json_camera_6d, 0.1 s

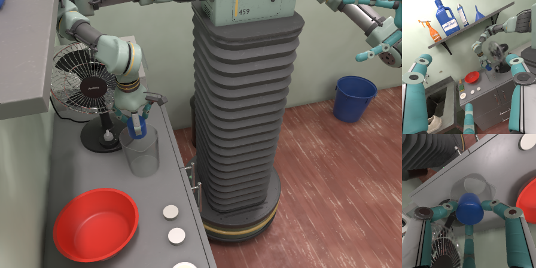R -191 -37 960, -3 60 80, -70 56 -45, 50, tips 0 -32 146, 30 17 146, -28 17 146. L 350 -249 701, -99 12 -1, -10 -75 66, 142, tips 0 82 147, 71 -41 147, -71 -41 147. Camera 842, -1 -73 -69
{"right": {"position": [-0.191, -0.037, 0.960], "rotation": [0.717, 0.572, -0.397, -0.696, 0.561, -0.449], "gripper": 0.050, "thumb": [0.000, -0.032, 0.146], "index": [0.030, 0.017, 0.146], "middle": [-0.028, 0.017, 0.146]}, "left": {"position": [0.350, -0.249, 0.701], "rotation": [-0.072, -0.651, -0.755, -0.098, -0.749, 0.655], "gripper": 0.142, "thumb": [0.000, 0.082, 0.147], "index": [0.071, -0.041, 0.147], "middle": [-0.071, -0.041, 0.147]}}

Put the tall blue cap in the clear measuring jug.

{"right": {"position": [-0.191, -0.035, 0.962], "rotation": [0.718, 0.572, -0.397, -0.695, 0.561, -0.449], "gripper": 0.035, "thumb": [0.000, -0.021, 0.143], "index": [0.016, 0.009, 0.142], "middle": [-0.014, 0.008, 0.141]}, "left": {"position": [0.350, -0.249, 0.701], "rotation": [-0.072, -0.652, -0.755, -0.098, -0.748, 0.656], "gripper": 0.142, "thumb": [0.000, 0.082, 0.147], "index": [0.071, -0.041, 0.147], "middle": [-0.071, -0.041, 0.147]}}
